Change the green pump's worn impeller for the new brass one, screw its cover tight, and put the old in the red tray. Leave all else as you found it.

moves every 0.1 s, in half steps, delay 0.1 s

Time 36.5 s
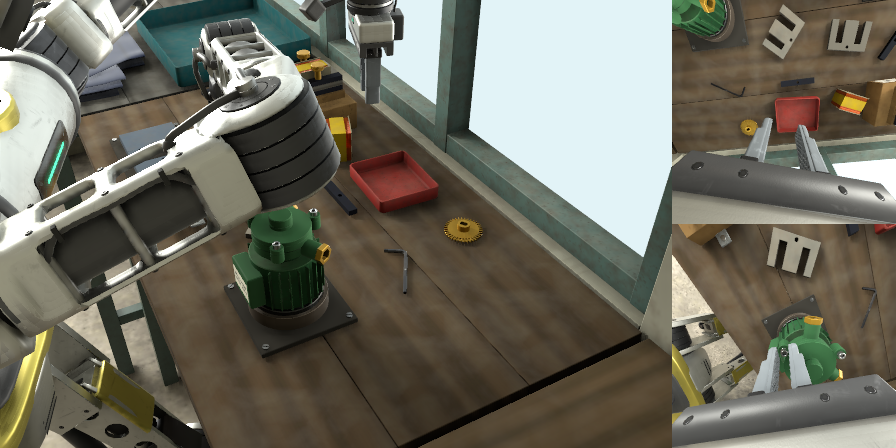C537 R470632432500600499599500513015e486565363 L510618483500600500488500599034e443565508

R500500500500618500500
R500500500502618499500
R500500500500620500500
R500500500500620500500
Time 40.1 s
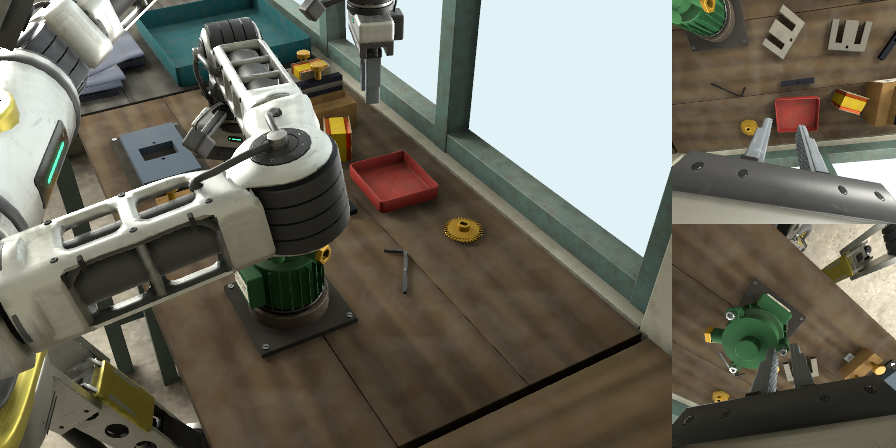C537 R470631433500600500406500534019e489577363 L510618483500600500488500599034e443565508

R500500500500618500500
R500500500500618500500
R500500500500618500500
R500500500500620500500
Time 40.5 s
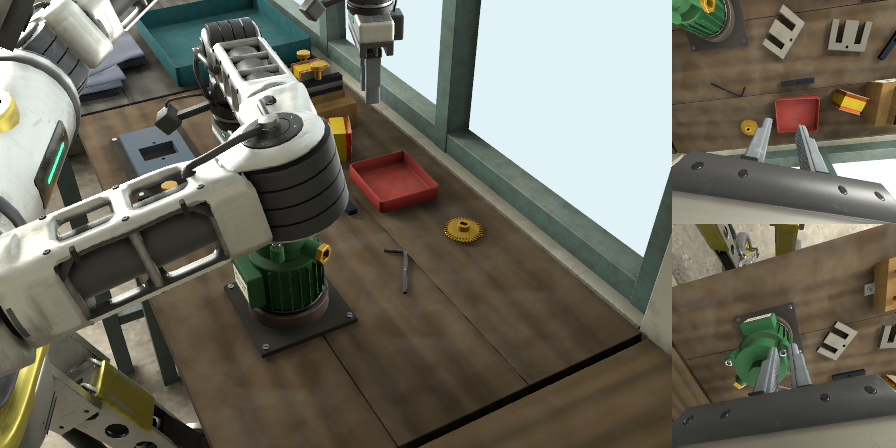C537 R470631433500600500467500594015e488573363 L510618483500600500488500599034e443565508

R500500500500620500500
R500500500500618500500
R500500500500618500500
R500498500500618500500
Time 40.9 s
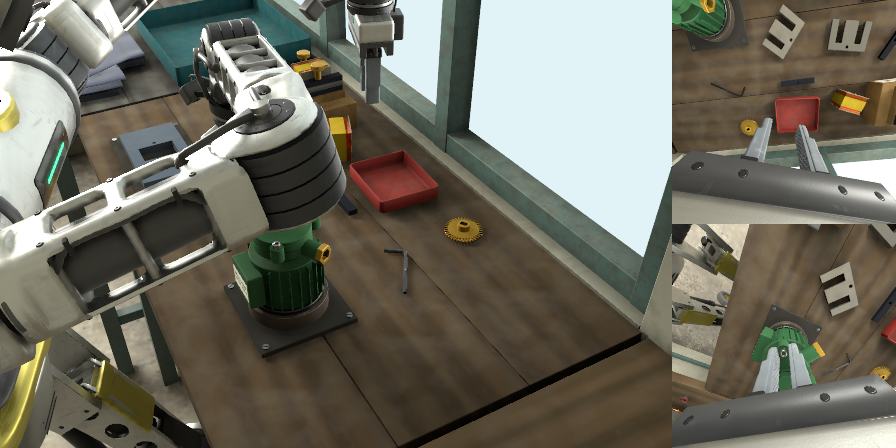C537 R470632433500600500552500585015e488570363 L510618483500600500488500599034e443565508

R499500498500618500500
R500500500499620498500e491472502
R500500500500620500500
R500500500500618500500
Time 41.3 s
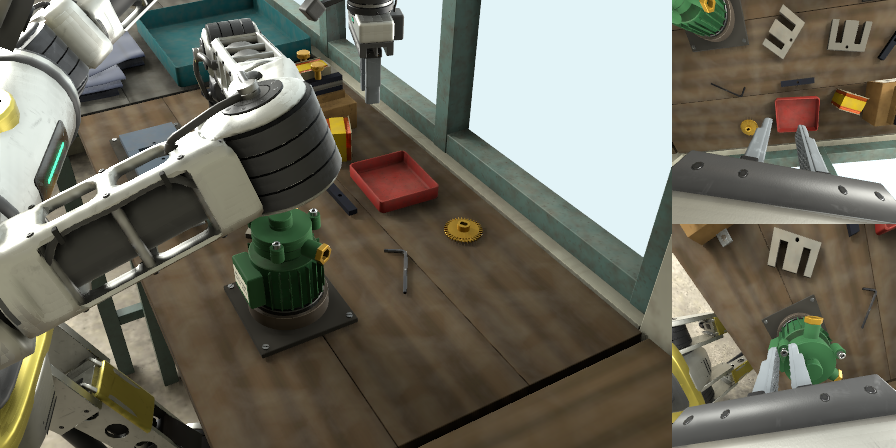C537 R470631432500600500599500513015e486565363 L510618483500600500488500599034e443565508

R500500500500618500500
R500500500500620500500
R500500500500620500500
R500500500500618500500e482468506
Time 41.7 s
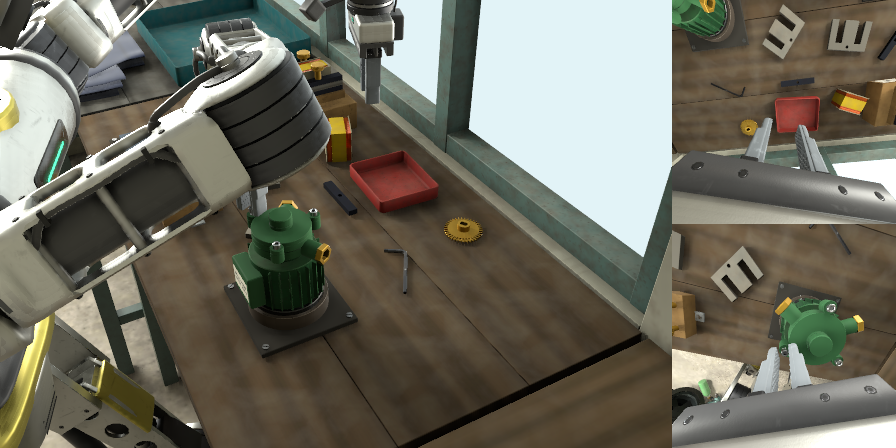C537 R470631433500600500573500431015e484560364 L510618483500600500488500599034e443564508

R500500500500618500500
R500498500500602500485
R500500500500520500500
R500500503500432500500
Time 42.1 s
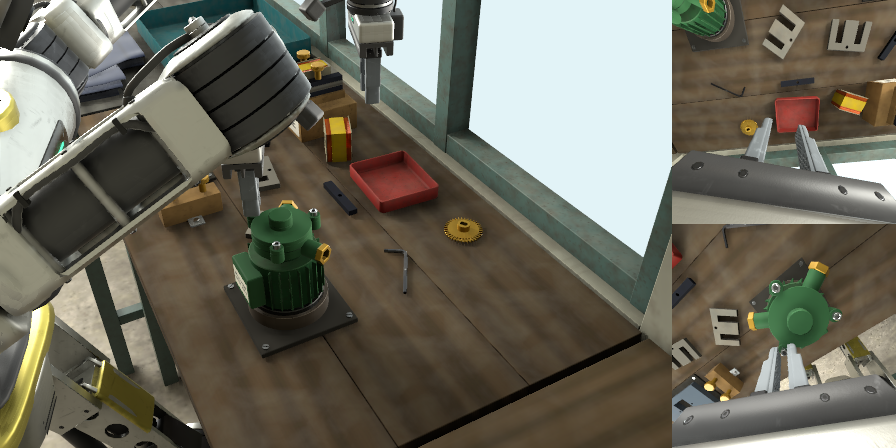C537 R470631432500600500497500400009e481554365 L510618483500600500488500599034e443565508

R498500501500390500500
R500500503500380500500
R500500503500378500500
R500500503501380502500
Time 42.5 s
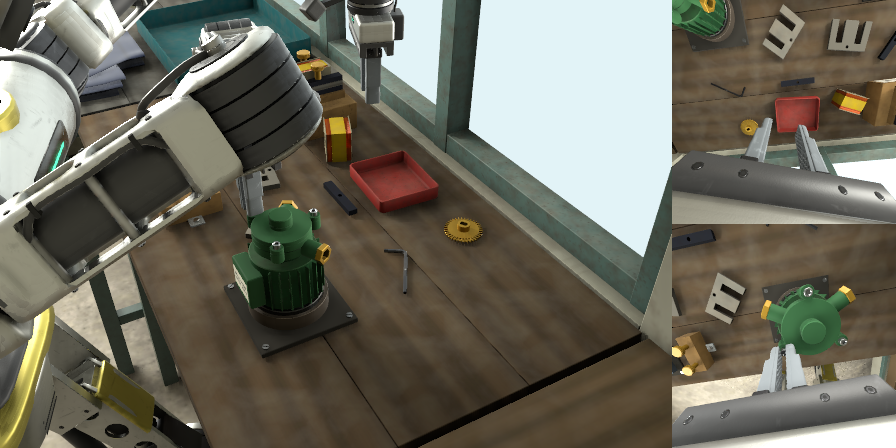C537 R470631432500600499559499419008e483559364 L510618483500600500488500599034e443565508

R500500503501380502500
R500500503501380502500
R500500503501382502500
R500500503501382502500
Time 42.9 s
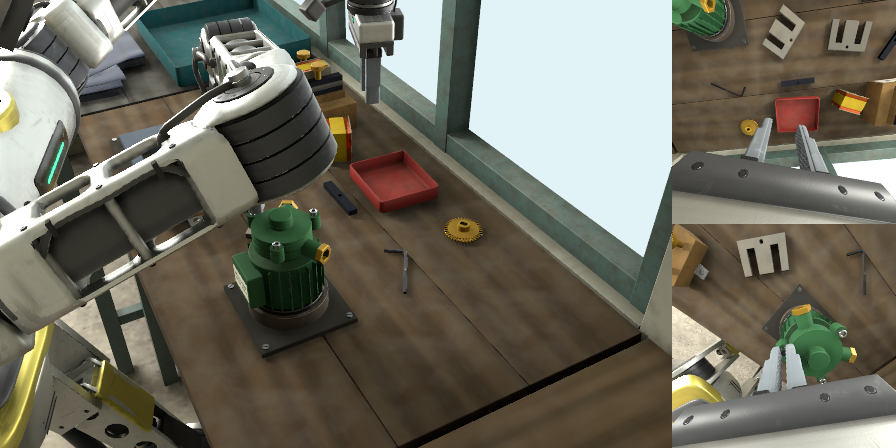C537 R470631432500600499600500495008e486565363 L510618483500600500488500599034e443565508

R500500503501380502500
R500500503503380500500
R500500503503380500500e505512496
R500500503500380500500
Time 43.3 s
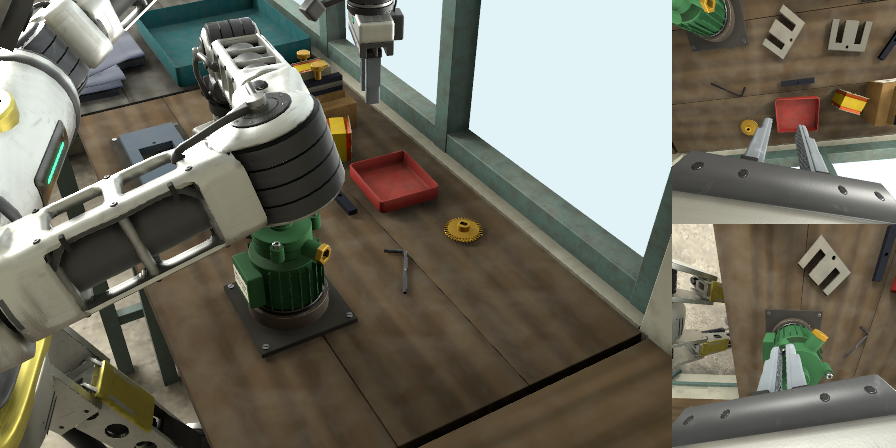C537 R470631432500600500567500574008e488570363 L510618483500600500488500599034e443565508

R500500503500380500500
R500500503500380500500
R500500503501380502500
R500500503501380502500
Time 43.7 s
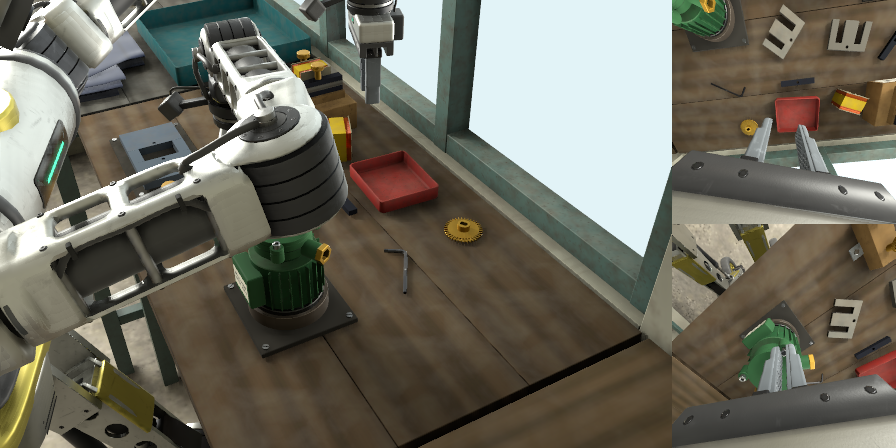C537 R470631432500600500485501599008e488572363 L510618483500600500488500599034e443565508

R500498503501382502500
R500498503500382500500
R500498503502380499500
R500498503503388500500
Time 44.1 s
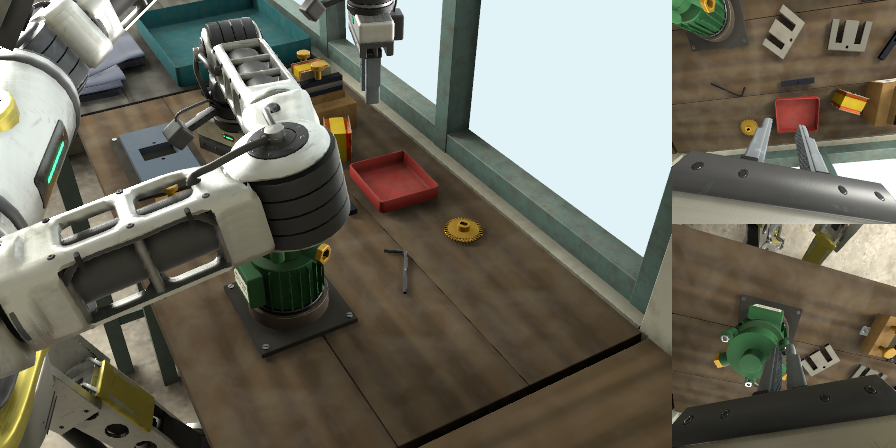C537 R470631432500600499414500551008e489576363 L510618483500600500488500599034e443565508

R500500503500430500500
R500500503500474500500
hold
hold
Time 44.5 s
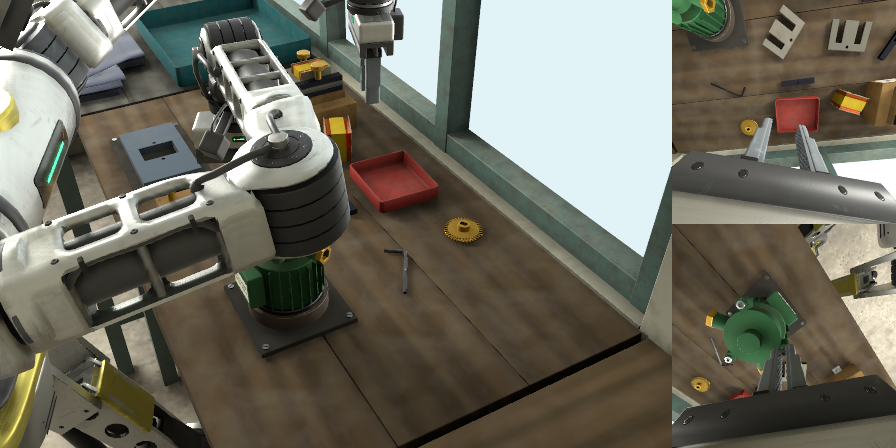C537 R470631432500600499400500500008e489577363 L510618483500600500488500599034e443564508

R500500503502548499510
R500500503502598499507
R500500500501618502500
R502500499501620502500
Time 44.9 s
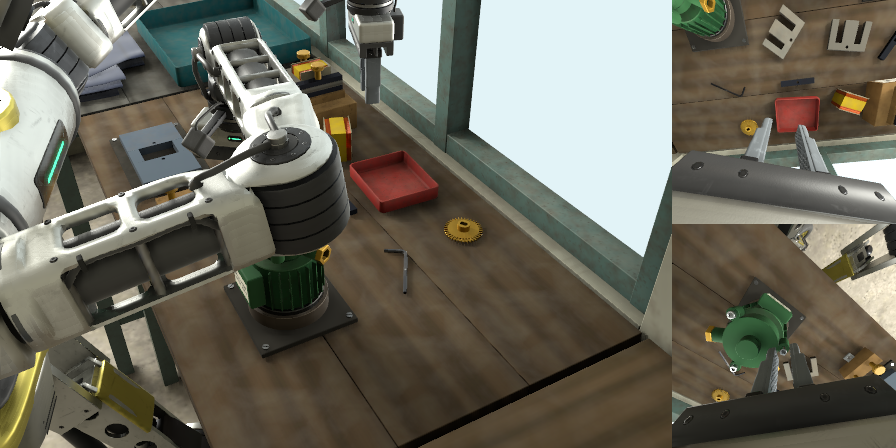C537 R470631433500600500406500534015e489577363 L510618483500600500488500599034e443565508

R502500499500620500500
R498500501500618500500e496480501
R498500501500618500500
R500498500500620500500
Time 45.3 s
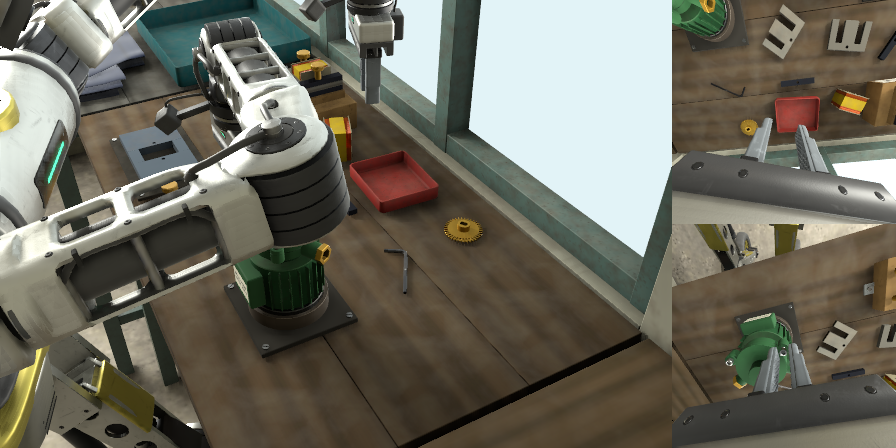C537 R470631433500600500467500594015e489574363 L510618483500600500488500599034e443565508

R500498500500620500500
R500500500500618500500
R500502500500618500500
R502500499500618500500
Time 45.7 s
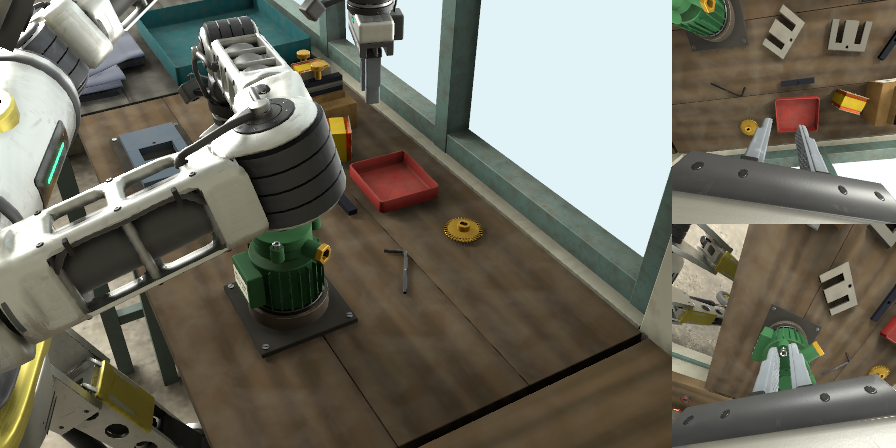C537 R470631433500600500553500585015e488570363 L510618483500600500488500599034e443565508

R500500500501618502500
R500500500500620500500e492472499
R499500498500620500500
R500498500500618500500
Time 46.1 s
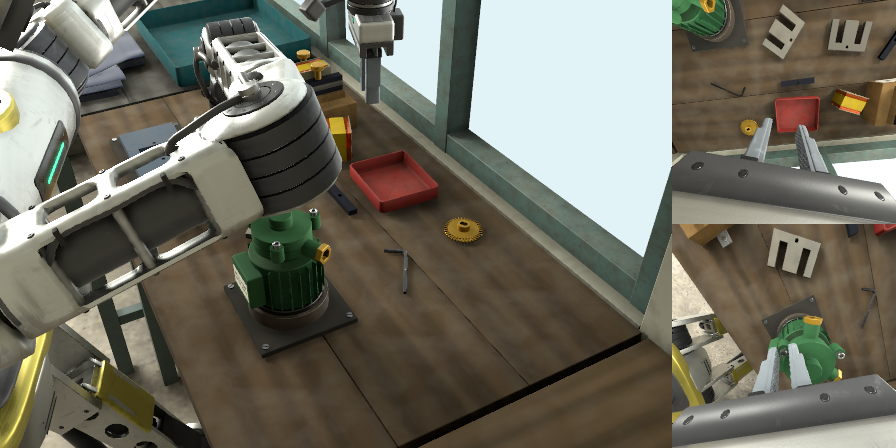C537 R470631432500600500599500513015e486566363 L510618483500600500488500599034e443565508

R500500500500618500500
R500500500500618500500
R500500500500618500500
R500500500500620500500
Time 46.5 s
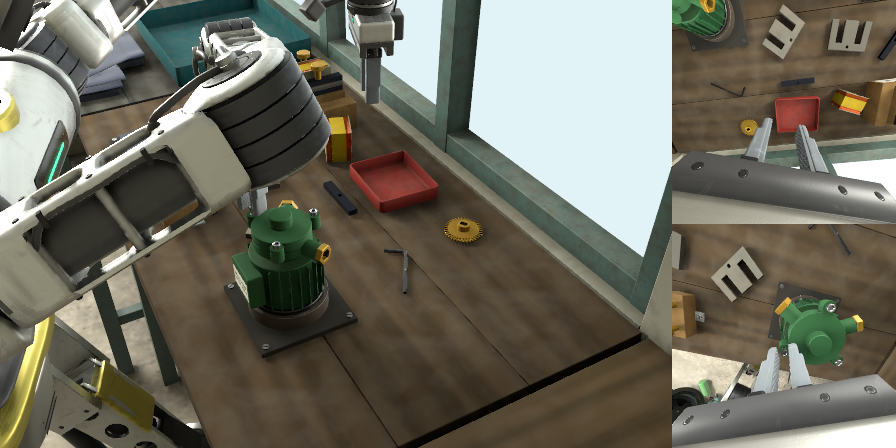C537 R470631432500600500573500431015e484560364 L510618483500600500488500599034e443565508

R500500500500620500500
R500500500500602500485
R500500500500520500500
R500500500500432500500
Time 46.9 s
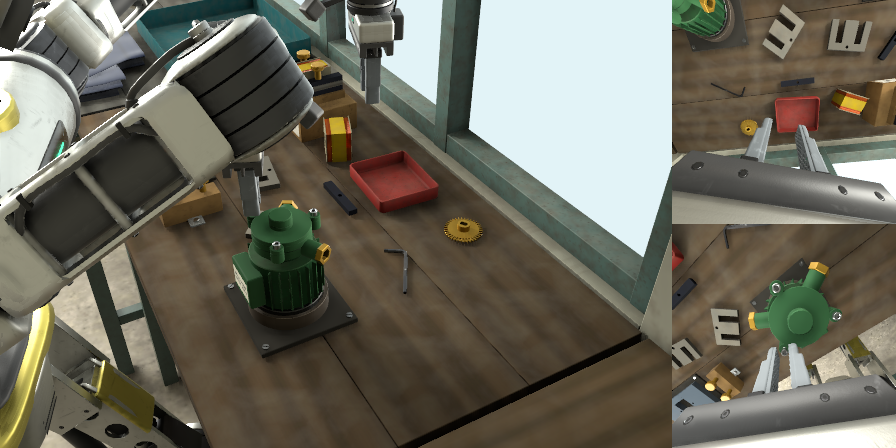C537 R470631432500600500497500400015e481555364 L510618483500600500488500599034e443565508

R500500503500388500500
R500500503500380500500
R500500503500380500500
R500500503501380502500
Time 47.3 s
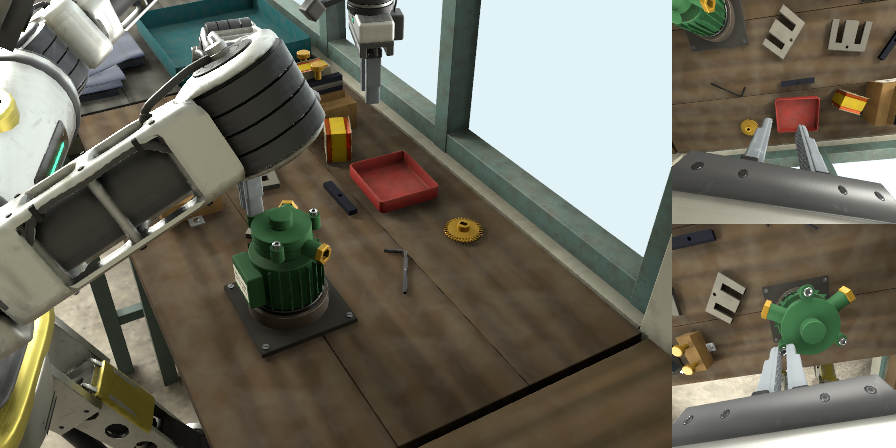C537 R470631432500600500559500419009e484559364 L510618483500600500488500599034e443565508

R500500503501380502500
R500500503501380502500
R500500503501380502500e507520500
R500500503501380502500
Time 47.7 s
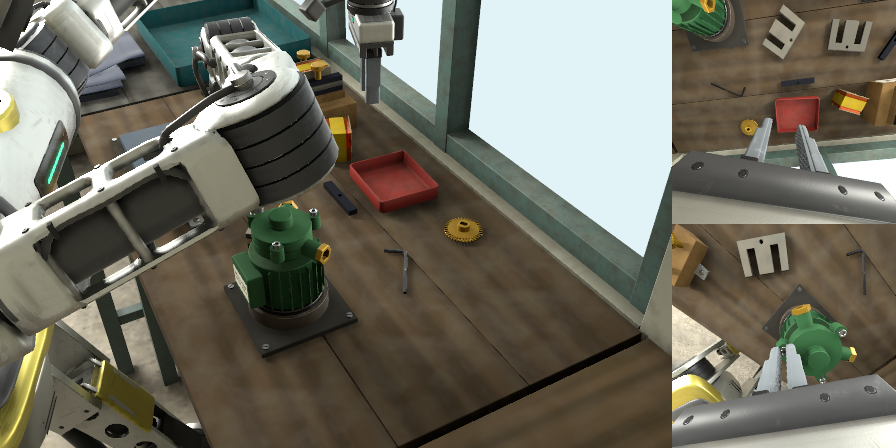C537 R470631432500600499600500495009e486565363 L510618483500600500488500599034e443565508

R500500503503380500500
R500500503503382500500
R498500501500382500500
R498500501500380500500
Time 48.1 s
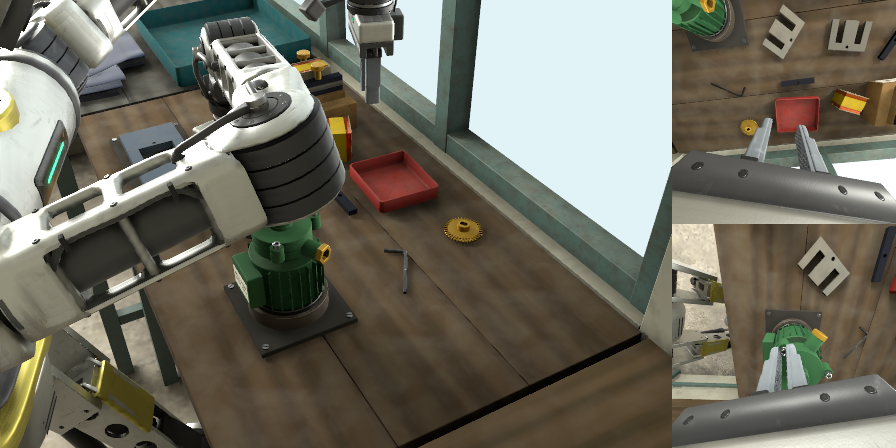C537 R470631432500600500567500574009e488569363 L510618483500600500488500599034e443565508

R498500501500380500500
R498500501500380500500
R498500501500382500500
R498500501501382502500
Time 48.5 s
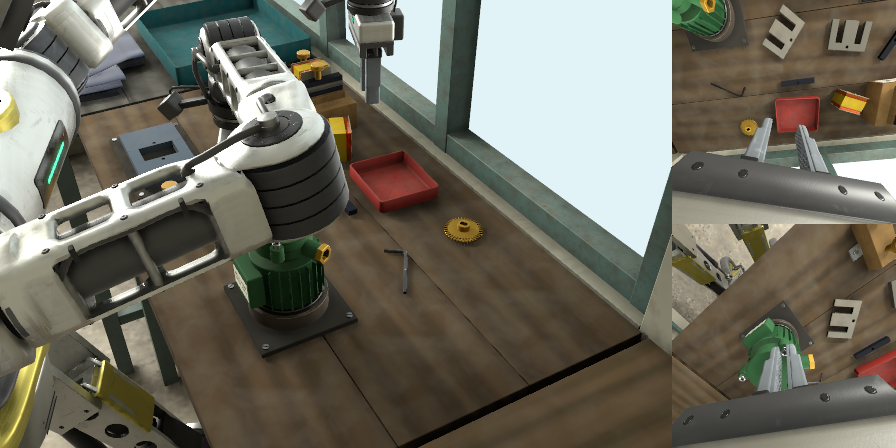C537 R470631432501600500484500599009e489573363 L510618483500600500488500599034e443565508

R500500500501380502500
R500500500500380500500
R500500500500382500500
R500500500500390500500
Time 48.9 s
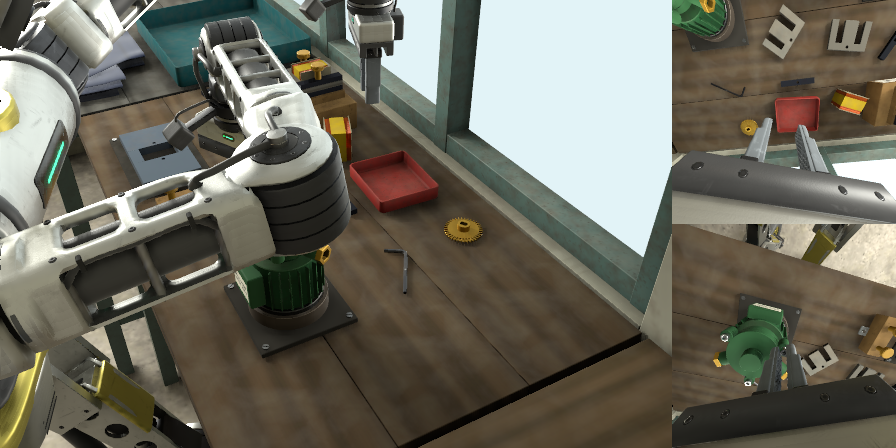C537 R470631432500600500413500550009e489577363 L510618483500600500488500599034e443565508

R500500500500430500500
hold
hold
R500500500500500500500
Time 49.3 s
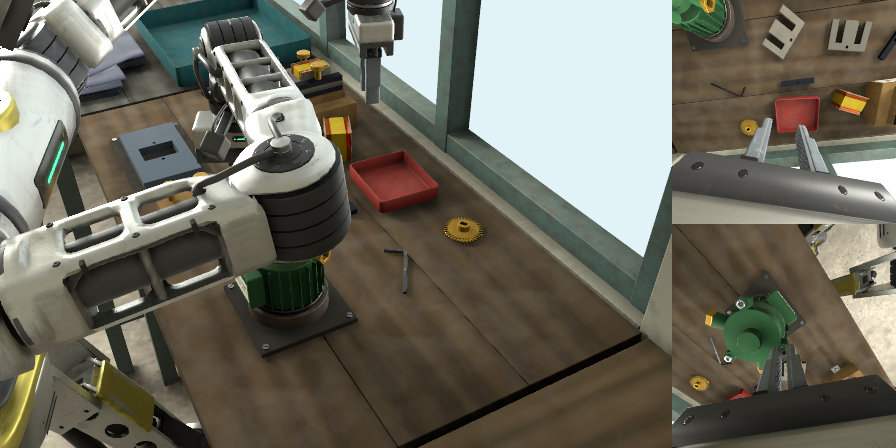C537 R470631432500600500400500499009e489578363 L510618483500600500488500599034e443565508

hold
R500500500500500500510
R500500500500500500506
hold
hold
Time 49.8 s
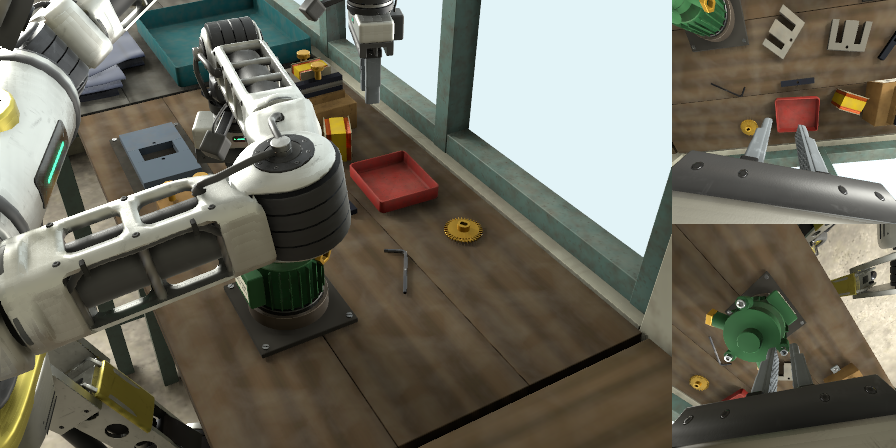C537 R470631432500600500400500499015e489578363 L510618483500600500488500599034e443565508

hold
R500492500500502500500
R500484500500510500505
R502482496500538500500
R504486492500570500500
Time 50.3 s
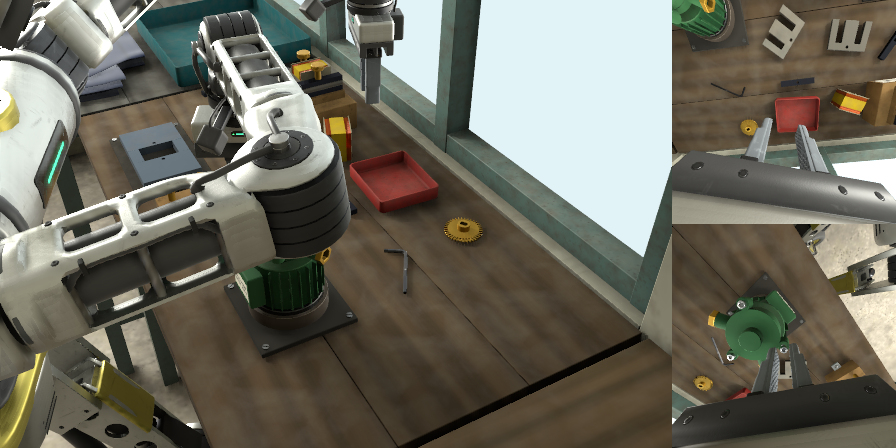C537 R470629432500600500400500506020e489577363 L510618483500600500488500599034e443565508

R506492491500596500500e500478490
R507498490500612500500
R506500488500618500500
R505500486498618501500
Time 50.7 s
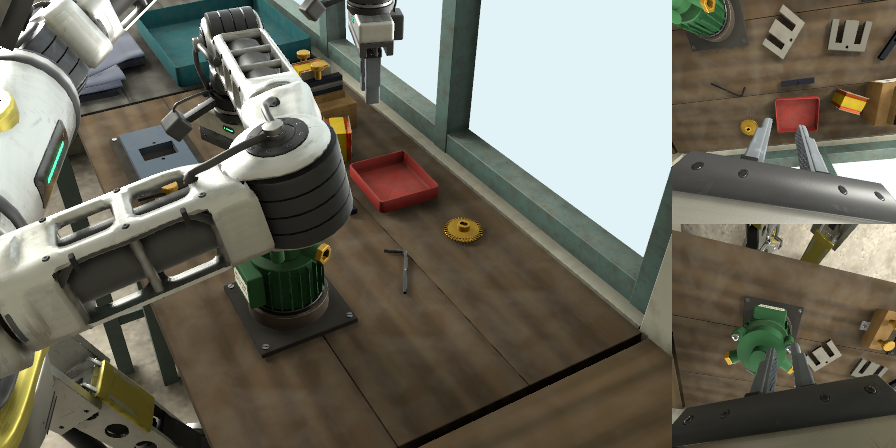C537 R471627430500600500430500571020e489573361 L510618483500600500488500599034e443565508

R506500488498618501500
R507500490500618500500
R506500488500618500500
R506500488500618500500
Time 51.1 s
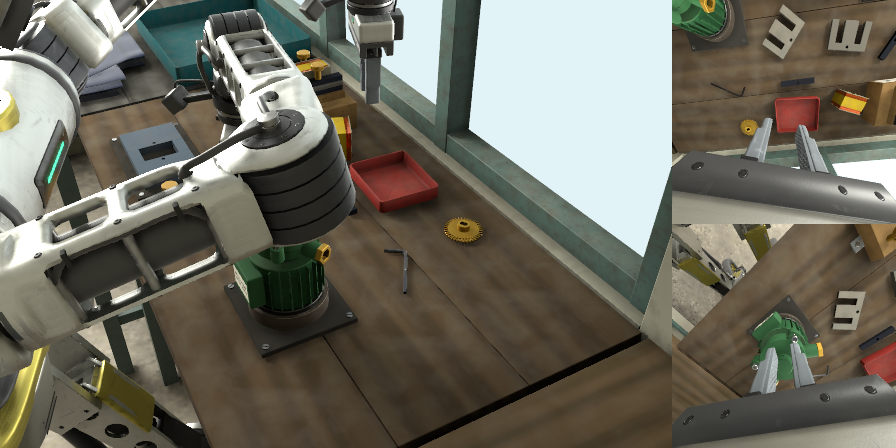C537 R472627428500600500511500599020e490570358 L510618483500600500488500599034e443565508

R506500488500618500500e496474488
R505500486500618500500
R506500488500618500500
R506500488500618500500
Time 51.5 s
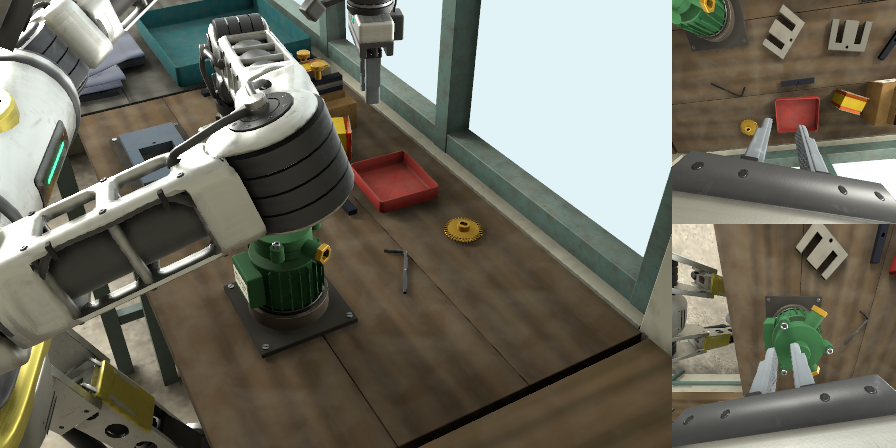C537 R473627425500600500584500555020e489565355 L510618483500600500488500599034e443565508

R506500488500618500500
R506500488500618500500
R506500488500618500500
R506500488500618500500e488468491
